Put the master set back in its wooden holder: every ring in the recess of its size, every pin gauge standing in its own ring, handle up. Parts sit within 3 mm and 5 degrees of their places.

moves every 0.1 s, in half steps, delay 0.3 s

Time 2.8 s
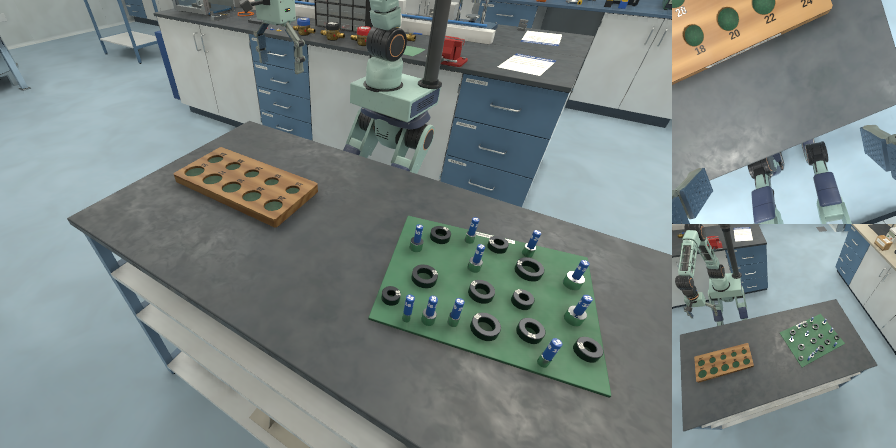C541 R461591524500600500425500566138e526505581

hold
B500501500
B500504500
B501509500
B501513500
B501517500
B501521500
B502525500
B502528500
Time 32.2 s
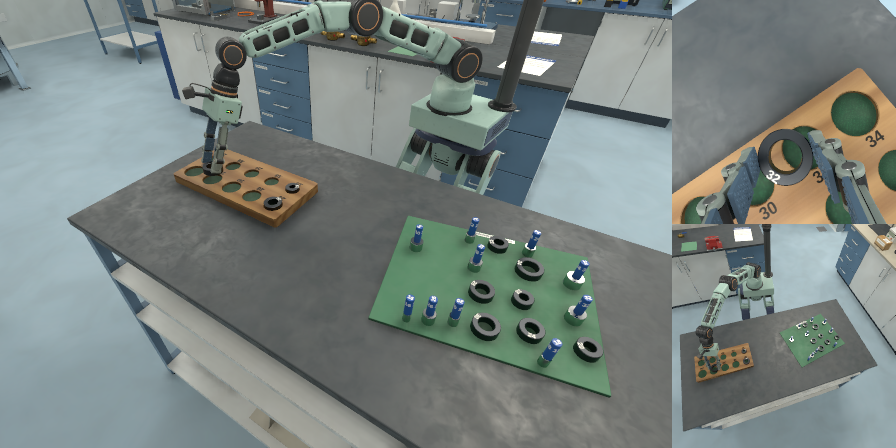C541 R413634468469592476440501580053e515559519

R500500500
hold
hold
hold
hold
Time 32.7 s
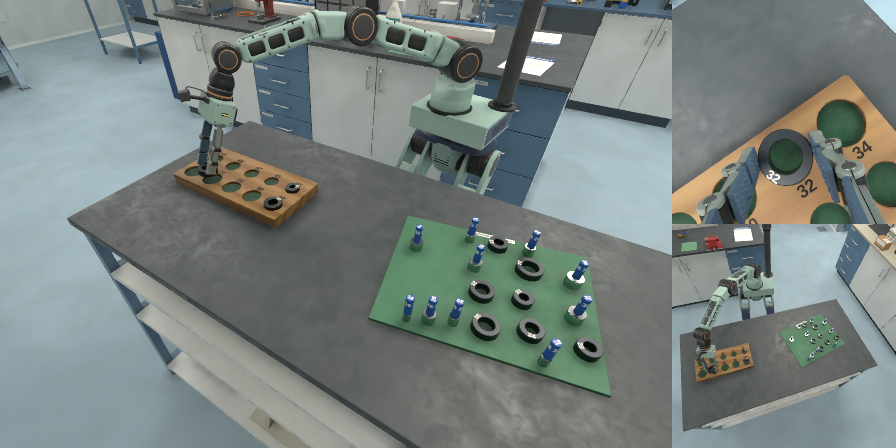C541 R411637469468592477440500580053e515562519

R502506501
R503516499
R504524500
R507526504
R506520506
R504516505
R502510501
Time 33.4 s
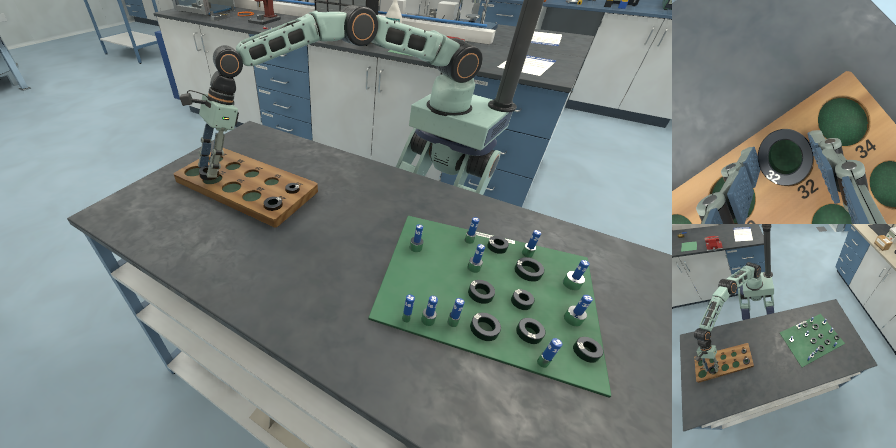C541 R412641469468592477440500580053e515561519

R498508499
hold
hold
hold
R500502500500500500512
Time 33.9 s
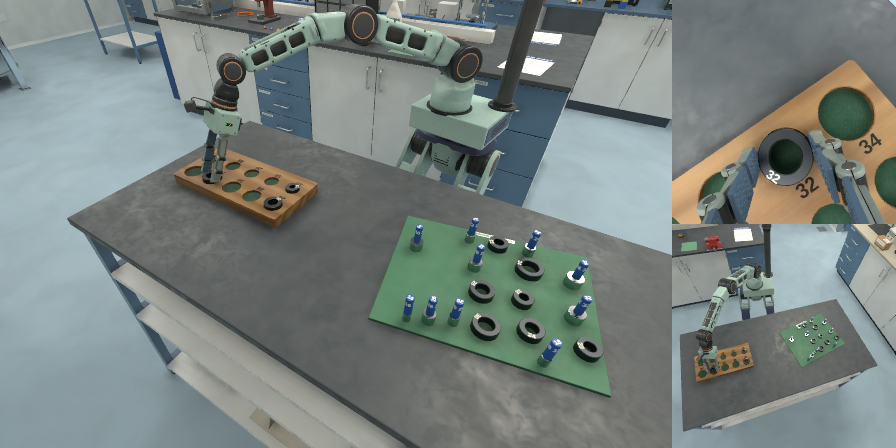C541 R412644470468592477440500580053e514562519

hold
hold
hold
R500498500
R500486500
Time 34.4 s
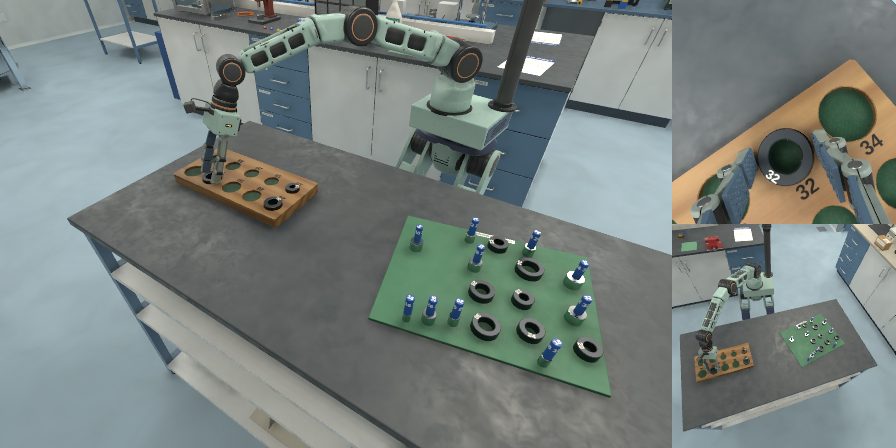C541 R412644470468592477440500580065e514562519

R505472496
R525458484
R548458472
R571468455501500498500
R587488446
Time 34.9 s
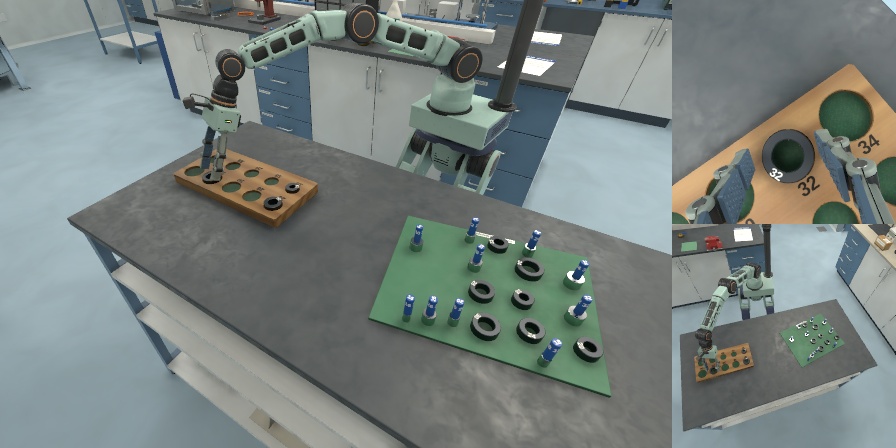C541 R414639468468592476440500580065e516558519

R595498441502500497500e546440482
R597500442503500495500e546450480
R594500442
R594502442503500495500
R598502440503498495500
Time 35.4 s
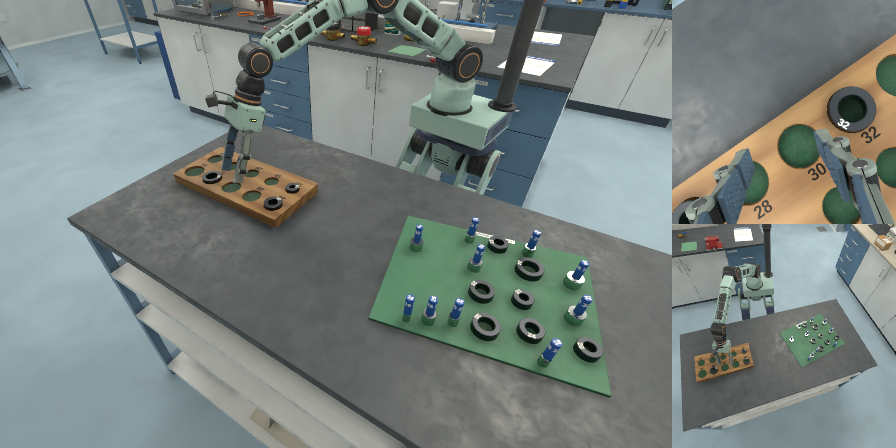C541 R437635454470593478441500580065e529540514

R594502442503500495500
R597500442503500495500
R596500443506500494500
R594500442506500494500
R592502441503500495500
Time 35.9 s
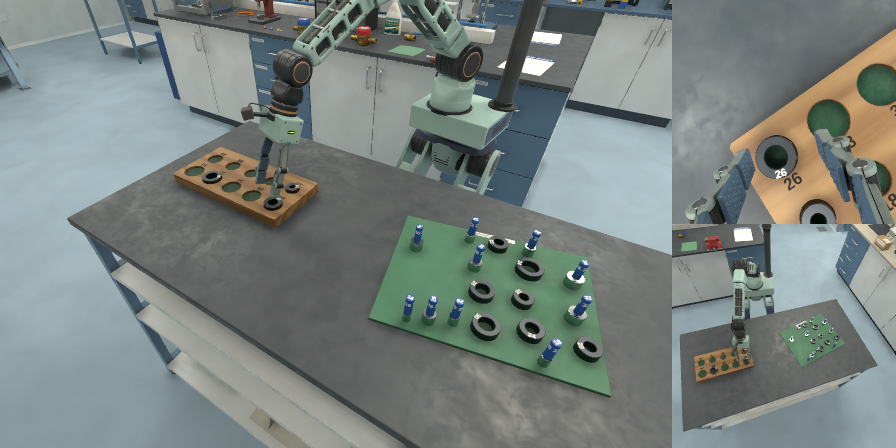C541 R463635438473594480440500580065e542532506

R595502441503500495500
R594502442504500493497
R597502442504498493500
R594500442503498495500
R594500442503500495500
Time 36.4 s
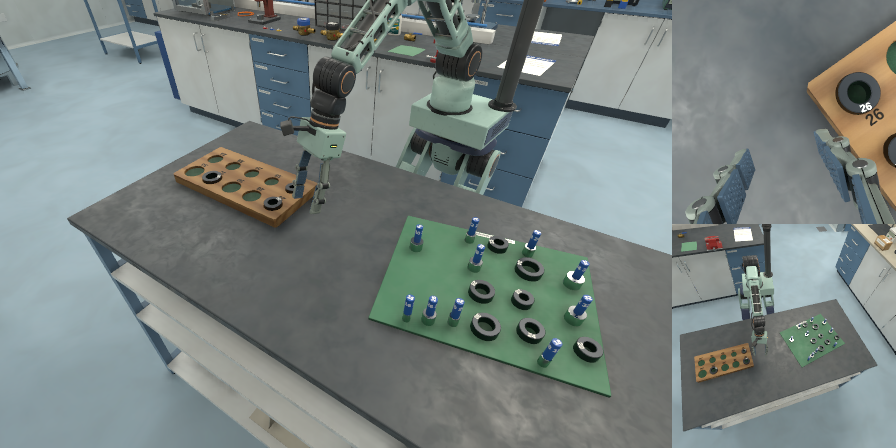C541 R489635422478596483441500580063e553529496

R594502442503500495500
R595502441503500495500
R595500441503500495500
R594500442503500495500
R597502442503500495500
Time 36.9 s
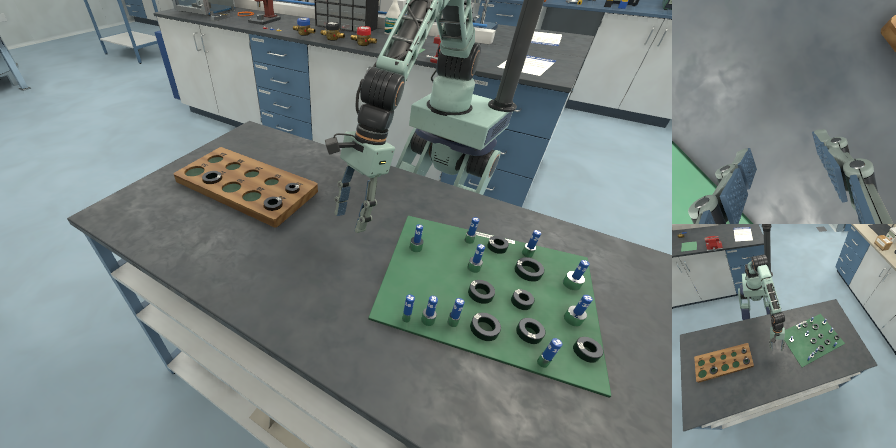C541 R515636406482597487440500580062e564531487

R597502442503500495500
R595500441
R592500441502500497500
R595502441503500495500
R597504442
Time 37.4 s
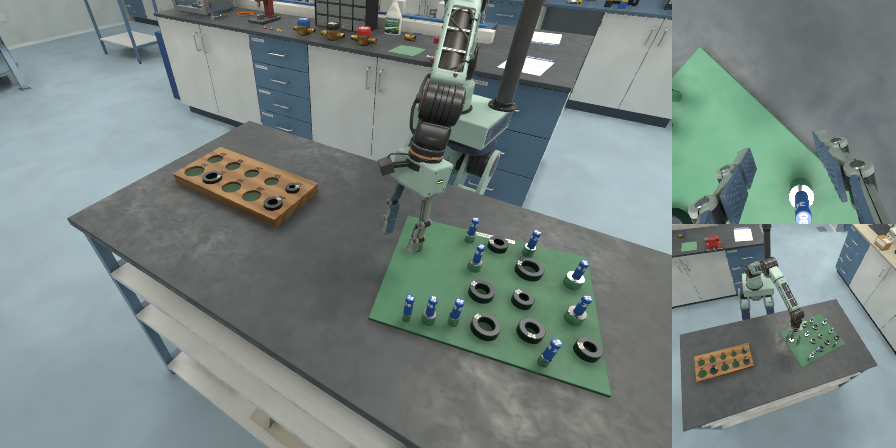C541 R541636391486598490440500580062e574537478

R594504442501498498500
R590506445501498498500
R581512449
R559516464
R535518478
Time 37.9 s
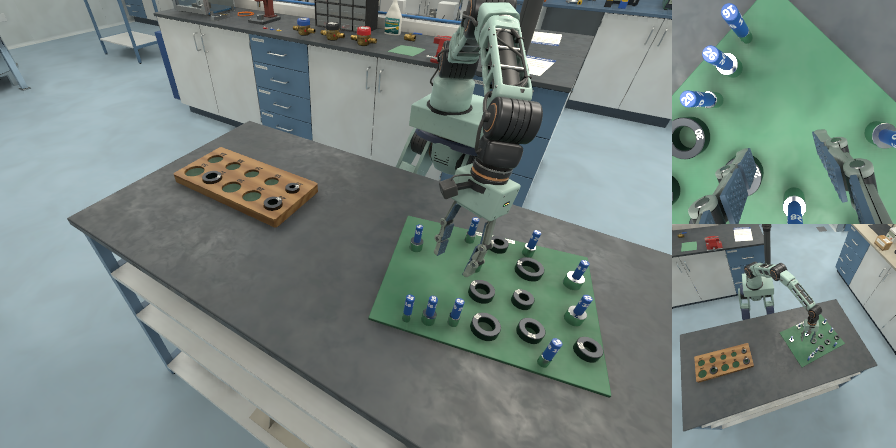C541 R567637375488599492440499580062e584550466

R516514488
R505510496
hold
hold
hold
